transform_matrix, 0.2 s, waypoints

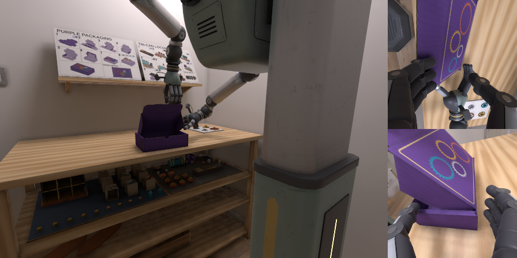R 601 -122 881, -14 93 -33, 99 10 -13, 110, tips 0 -65 145, 23 63 147, 0 63 147, -23 63 147. L 571 -55 1024, 17 1 -99, 99 0 17, 53, tips 0 36 145, 23 -35 147, 0 -35 146, -23 -34 147. Base. Camera -278 398 1059, 80 -57 -18, -58 -82 1
right matrix: 0.090 0.986 -0.137 0.601 0.346 0.098 0.933 -0.122 0.934 -0.131 -0.333 0.881; gripper: 0.110; thumb: 0.000 -0.065 0.145; index: 0.023 0.063 0.147; middle: 0.000 0.063 0.147; ring: -0.023 0.063 0.147
left matrix: -0.005 0.985 0.172 0.571 1.000 0.004 0.006 -0.055 0.005 0.172 -0.985 1.024; gripper: 0.053; thumb: 0.000 0.036 0.145; index: 0.023 -0.035 0.147; middle: 0.000 -0.035 0.146; ring: -0.023 -0.034 0.147
base: 0.000 0.000 0.000

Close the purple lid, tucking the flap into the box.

right matrix: 0.088 0.987 -0.134 0.600 0.346 0.096 0.933 -0.122 0.934 -0.128 -0.333 0.881; index: 0.023 0.062 0.147; ring: -0.023 0.064 0.147
left matrix: -0.005 0.985 0.172 0.571 1.000 0.004 0.005 -0.056 0.004 0.173 -0.985 1.024; gripper: 0.054; thumb: 0.000 0.037 0.145; ring: -0.023 -0.035 0.147
